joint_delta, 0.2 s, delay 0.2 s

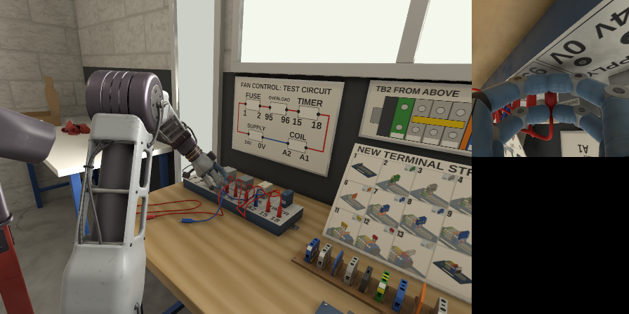R joints -42 21 98 -46 69 22, 824 231 862, 45 -50 -74, 76 65 2, 0, tips 18 -6 130, 18 3 130, -18 9 131, -18 -9 131. Torso joints 128. Base. Camera 247 -312 1246, 72 62 -32, 66 -75 5

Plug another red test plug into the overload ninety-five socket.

R485477495535522479537t500479502i500523501m500519500r500481500 B500500500
